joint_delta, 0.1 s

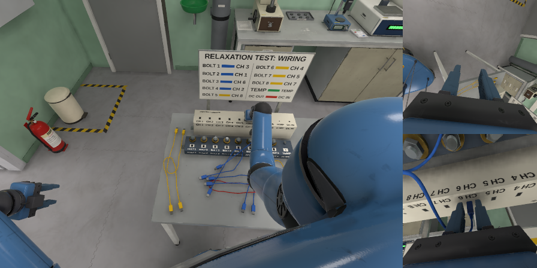R joints 42 25 68 5 -60 -9, 561 -622 984, 46 -31 -83, 56 83 0, 25. L joints 17 14 112 25 -106 -134, 554 266 1123, 40 -30 -87, 68 -54 50, 40. Torso joints 838. Base. Head -31 52. Camera 95 -39 1756, 52 -31 -79, -51 -86 0

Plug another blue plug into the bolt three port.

R502468607503426488500 L476503479419487569500 B500500500 E501500
